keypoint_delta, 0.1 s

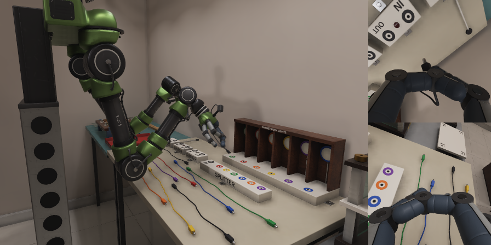R 132 245 864, 32 57 -76, -70 -40 -59, 0, tips 0 -11 146, 12 -22 97, -12 25 147. L 15 233 1387, 30 92 25, 22 -32 92, 0, tips 0 8 144, 12 21 98, -12 -11 143. Base. Camera 419, 0 19 98, 100 0 0

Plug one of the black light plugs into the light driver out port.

R500500500500500500500500500t500499500i500500500m500501501 L429541522536476515544478515t500484492i500500500m500522487 B500500500
